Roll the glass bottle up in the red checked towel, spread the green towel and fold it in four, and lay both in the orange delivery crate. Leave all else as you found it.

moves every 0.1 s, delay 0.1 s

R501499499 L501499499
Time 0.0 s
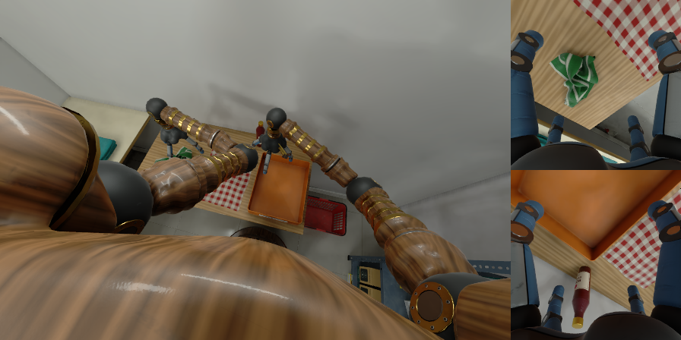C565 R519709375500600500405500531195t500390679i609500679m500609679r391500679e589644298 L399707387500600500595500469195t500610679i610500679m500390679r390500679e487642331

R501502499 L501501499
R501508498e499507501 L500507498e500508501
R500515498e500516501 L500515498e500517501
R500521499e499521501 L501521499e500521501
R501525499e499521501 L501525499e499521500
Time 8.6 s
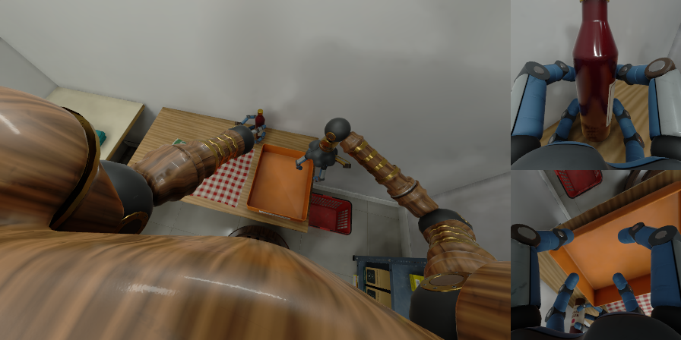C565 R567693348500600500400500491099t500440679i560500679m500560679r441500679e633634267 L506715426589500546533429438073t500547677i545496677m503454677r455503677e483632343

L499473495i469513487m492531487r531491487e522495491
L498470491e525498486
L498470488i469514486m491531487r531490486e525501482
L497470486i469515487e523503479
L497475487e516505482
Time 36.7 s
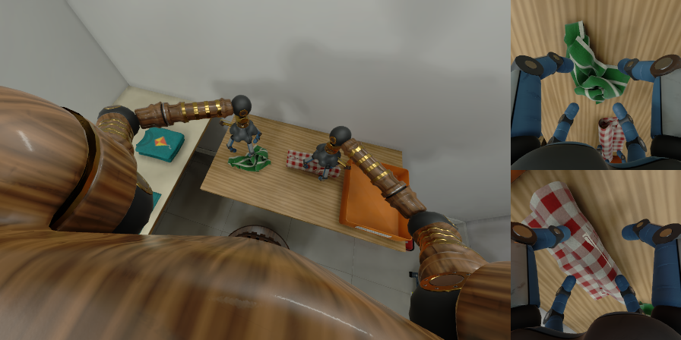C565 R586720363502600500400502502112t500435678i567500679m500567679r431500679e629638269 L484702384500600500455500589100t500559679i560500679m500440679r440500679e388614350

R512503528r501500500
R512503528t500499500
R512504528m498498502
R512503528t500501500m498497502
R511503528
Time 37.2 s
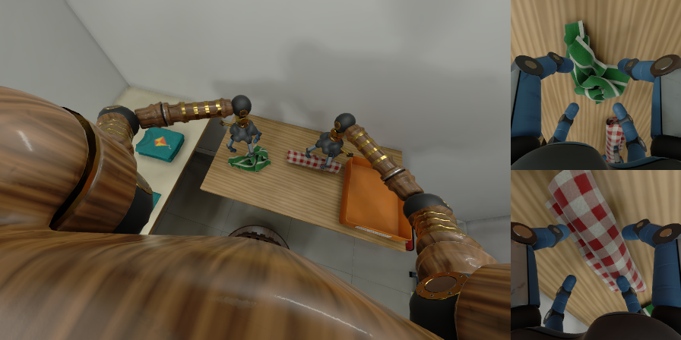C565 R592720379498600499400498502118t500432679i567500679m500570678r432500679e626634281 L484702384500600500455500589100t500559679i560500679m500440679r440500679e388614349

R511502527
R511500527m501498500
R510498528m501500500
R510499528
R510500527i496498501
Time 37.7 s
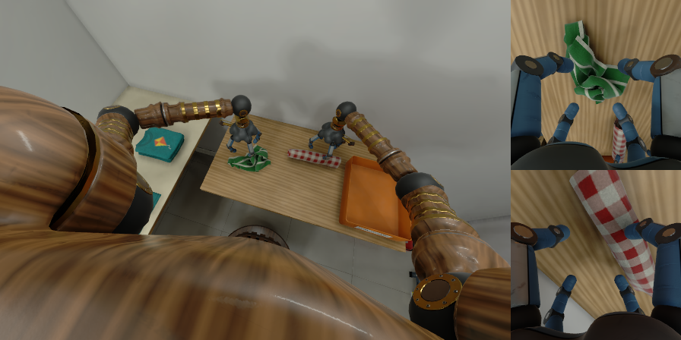C565 R598720395499600498400499502114t500433679i570502678m499566679r432500679e620627296 L484702384500600500455500589100t500559679i560500679m500440679r440500679e387614349

R510495523i496497501
R507487515m500501499e497487513
R503477506i499499500
R497472496i501500500
R487475484i501501500
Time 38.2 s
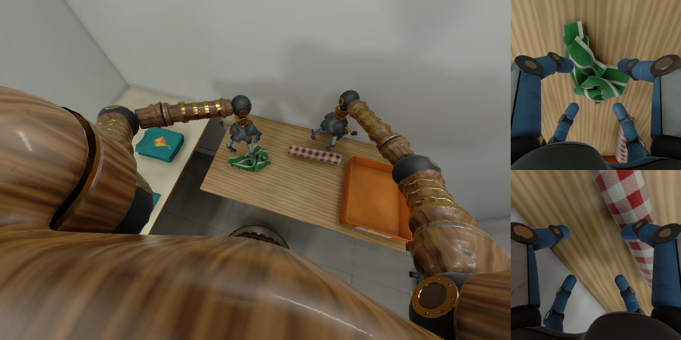C565 R601715405500600499400500502114t500433679i566499679m500567679r432500679e617620304 L484702384500600500455500589100t500559679i560500679m500440679r440500679e387614348

R478482475
R470488467e510511481
R466491462e508513480
R464492459e505514480
R464493459e502514482
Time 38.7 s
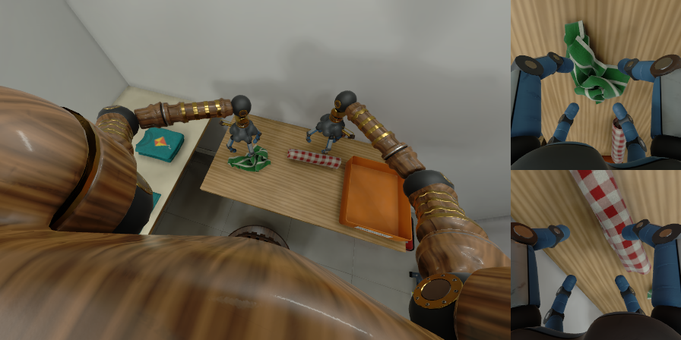C565 R589705392500600501400500502115t500433679i567500679m500567679r432500679e624625293 L484702384500600500455500589100t500559679i560500679m500440679r440500679e387614349

R464493459e500514484
R464493459e498514485
R466493461e497513487
R468494464e495511490
R476495472
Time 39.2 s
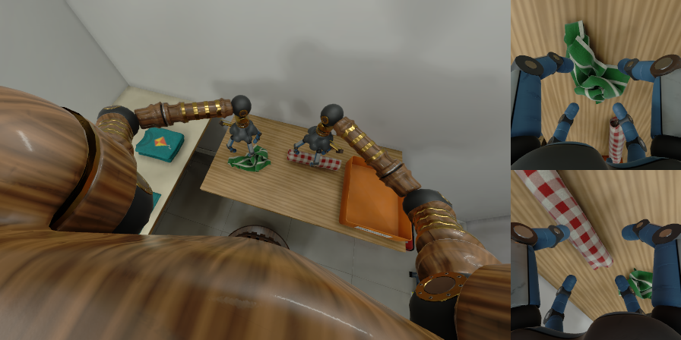C565 R569701370500600501400500502115t500433679i567500679m500567679r432500679e626633282 L484702384500600500455500589100t500559679i560500679m500440679r440500679e387614349

R485497482
R493499491
hold
hold
hold
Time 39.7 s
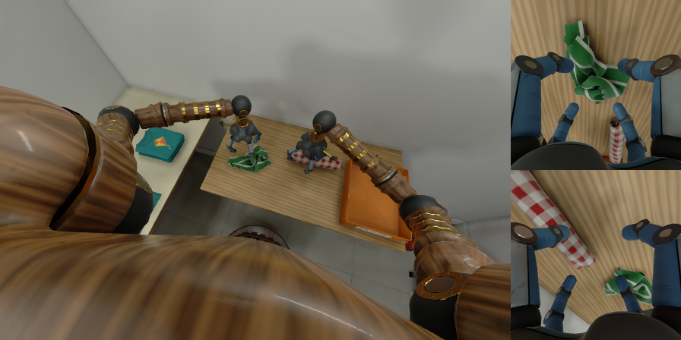C565 R561699362500600500400500502115t500433679i567500679m500567679r432500679e624636279 L484702384500600500455500589100t500559679i560500679m500440679r440500679e388614349

hold
hold
R503502497
R507506495
R512511493500499500500
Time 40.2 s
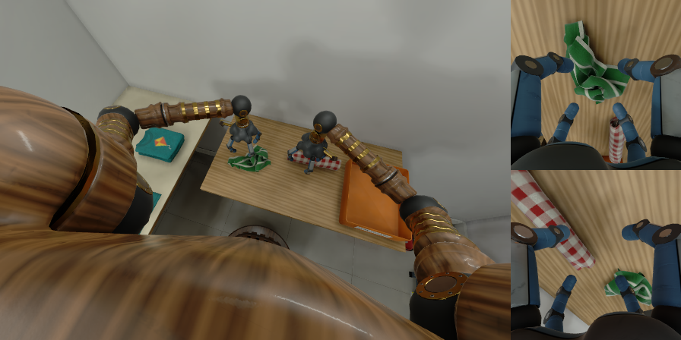C565 R562700362500600500400500502115t500433679i567500679m500567679r432500679e625636279 L484702384500600500455500589100t500559679i560500679m500440679r440500679e388614349

R517514491
R519516490500499500500
R520517490500499500500
R520518489501498500500
R520518489
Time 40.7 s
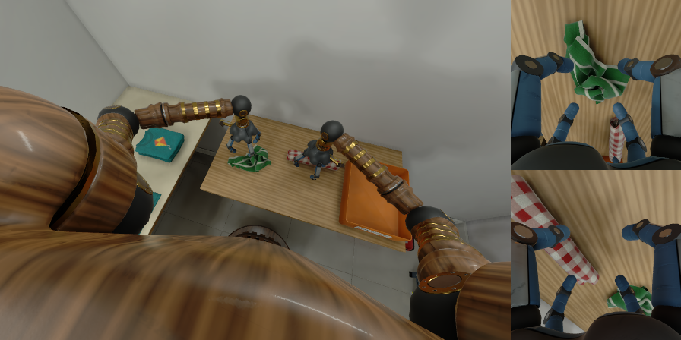C565 R572709357500600500400500500115t500433679i567500679m500567679r432500679e628638270 L484702384500600500455500589100t500559679i560500679m500440679r440500679e387614349

R520517490500499500500
R520517490
R520516493500499500500
R518514497
R515509506
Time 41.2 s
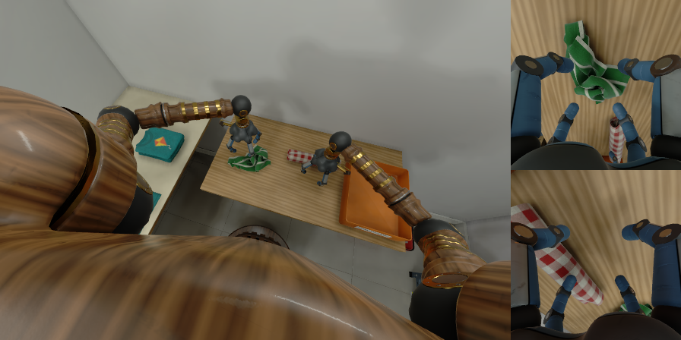C565 R583719353500600500400500498115t500433679i567500679m500567679r432500679e631639261 L484702384500600500455500589100t500559679i560500679m500440679r440500679e387614349

R512505516
R510502524
R509500528
R509501529r495498501
R509503528r494497502
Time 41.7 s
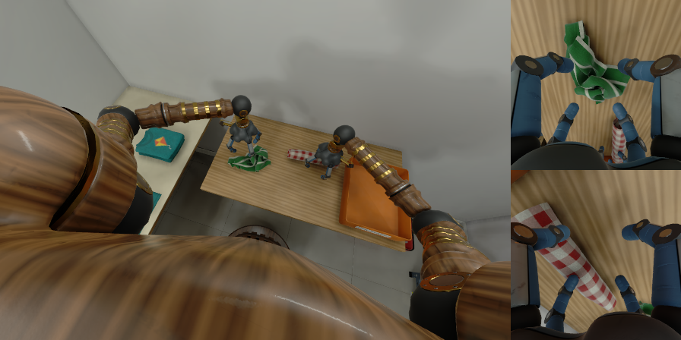C565 R589720365499600501400499497115t500433679i567500679m500567679r437502677e631637268 L484702384500600500455500589100t500559679i560500679m500440679r440500679e388614350

R510503528499500499500r494497502e494489531
R509502528r497497502e493487532
R507497526499500500500r500499501
R506491522r502500500
R504484514r503501499
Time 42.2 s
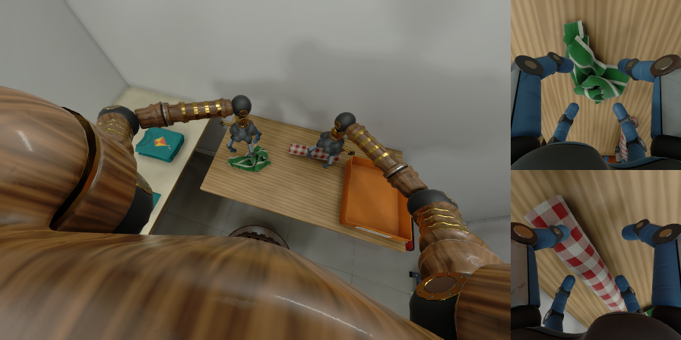C565 R594720380500600500400500497115t500433679i567500679m500567679r430499680e628631282 L484702384500600500455500589100t500559679i560500679m500440679r440500679e387614349

R501475508
R493474499501501500500
R483477492500503500500
R471482485500505500500
R461487480500506500500
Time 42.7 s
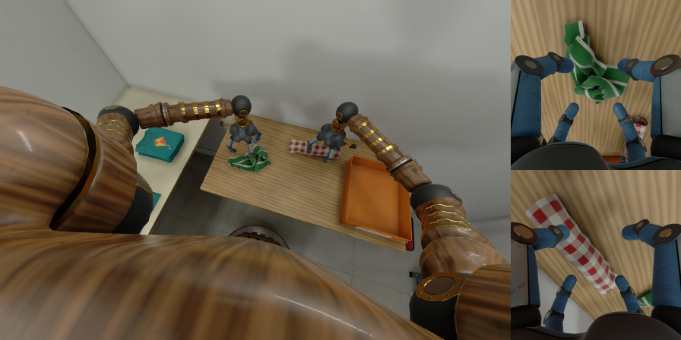C565 R589708381500600500400500500115t500433679i567500679m500567679r433500679e628628285 L484702384500600500455500589100t500559679i560500679m500440679r440500679e387614349

R455491477500507500500e491510499
R453492476500507500500
R455492476499506500500
R459493478499506500500
R470494484499505501500
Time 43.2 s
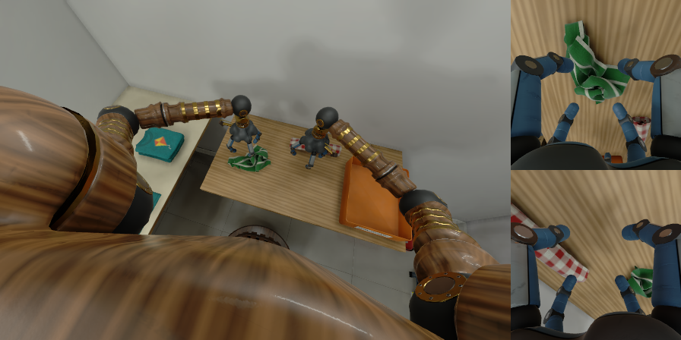C565 R565703370501600501401500513115t500433679i567500679m500567679r433500679e624634283 L484702384500600500455500589100t500559679i560500679m500440679r440500679e387614349

R481496489
R491498494500501501500
hold
R501500499500500500500
hold
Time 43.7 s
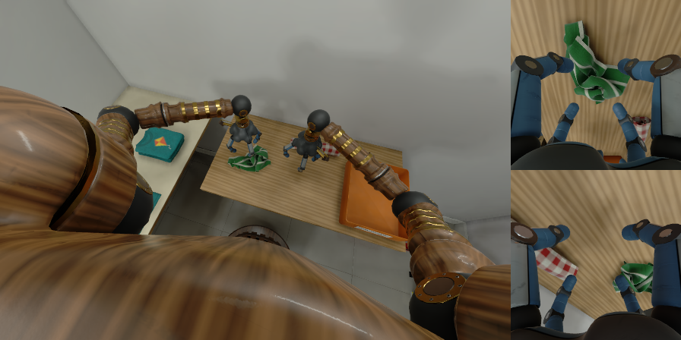C565 R557702366500600500402500517115t500433679i567500679m500567679r433500679e620637282 L484702384500600500455500589100t500559679i560500679m500440679r440500679e387614349

Lt500501500r499500500
Lt500508502i512500502m500493502r488500502
Lt500520503i537500502m500477503r463500502
Lt500535502i566500491m500466502r434500491
Lt500541498i573500477m500458498r427500477
Lt500528497i549500479m500469496r449500478
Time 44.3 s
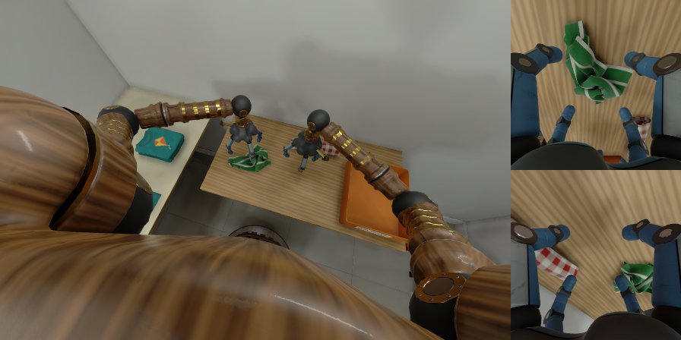C565 R557702366500600500401500517115t500433679i567500679m500567679r433500679e620637282 L484702384500600500455500589138t500579682i593500682m500421682r407500682e387614349

Lt500515498r479500488
Lt500507498i509500492r491500493
Lt500505499
Lt500501499m500499500
Rt500499500i501500500r499500500
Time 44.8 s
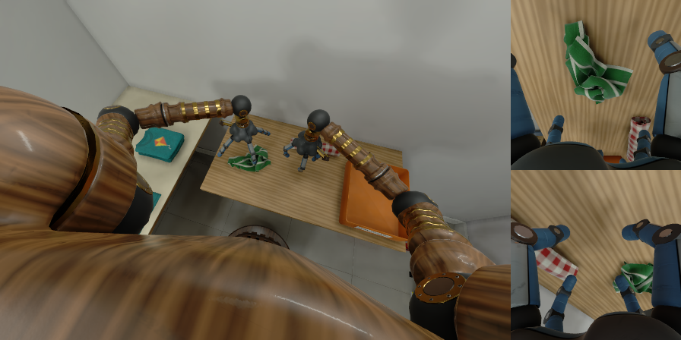C565 R557702366500600500401500517115t500433679i567500679m500567679r433500679e620637282 L484702384500600500455500589195t500610679i644500659m500391679r356500659e387614349

Rt500493501i511500501m500506502r489500501 Li501500500r499500499
Rt500480503i534500500m500520503r468500501
Rt500467502i557500492m500532502r447500495
Rt500468499i564500481m500531499r441500485
Ri540500485m500525497r456500482
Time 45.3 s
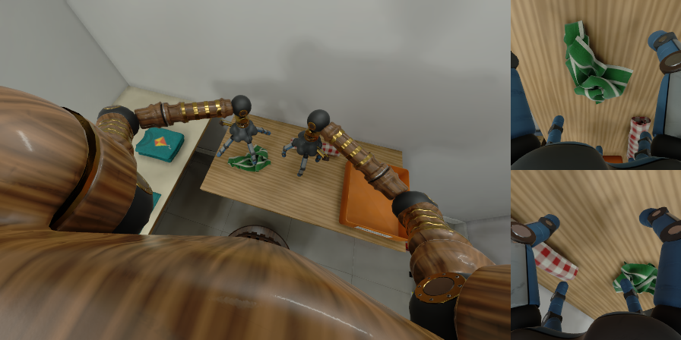C565 R557702366500600500401500517164t500407682i608500678m500591682r394500679e620637282 L484702384500600500455500589195t500609679i646500657m500390679r354500658e387614349

Rt500487497i521500487
Rt500492498i512500491r485500488
hold
Rt500501500
Rt500502500 L501500499500501500500t500496500m500503500
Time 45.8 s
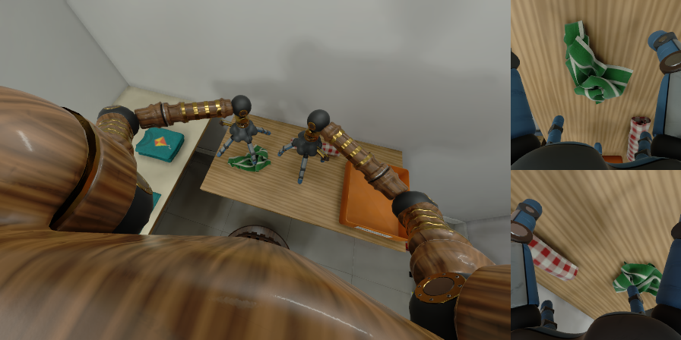C565 R557702366500600500401500517195t500388678i646500658m500609679r356500659e620637282 L484702384500600500455500589195t500609679i646500658m500390679r354500658e387614349

L503502501500504500500t500491500m500509500
L505505504500509500500t500488500m500512500
L509509507501516500500t500489500m500512500
L512512510501522500500t500492500m500511500
L514514512500526500500t500495500m500511500
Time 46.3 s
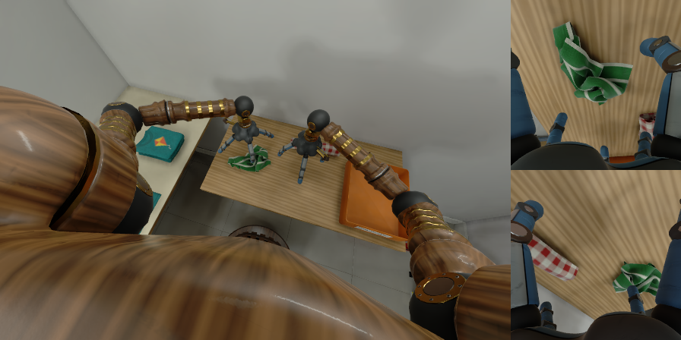C565 R557702366500600500401500517195t500390679i645500659m500609679r354500657e620637283 L487706387500600500473500596173t500596679i646500658m500404679r354500658e390613352

L515515513500527500500t500496500m500512500
L515516513501528499500t500495500m500512500e523492516
L515516513501528499500t500493500m500512500
L514515513501526500500t500492500m500512500
L512514511501523500500t500492500m500512500
